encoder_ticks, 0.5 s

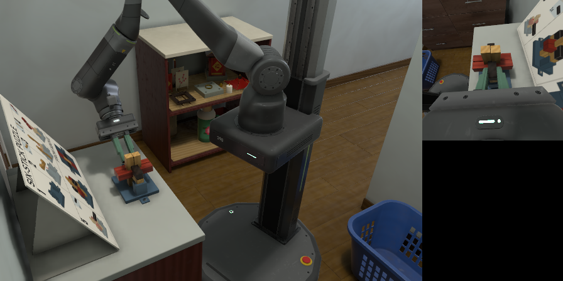R joints 40 57 84 50 75 37, 458 -171 79, 23 77 -59, 96 -28 0, 18. Torso joints 482. Camera 960 600 738, -62 -56 -55, -68 73 3
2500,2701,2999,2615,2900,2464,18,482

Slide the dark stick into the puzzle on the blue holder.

2499,2701,2998,2615,2901,2465,30,482
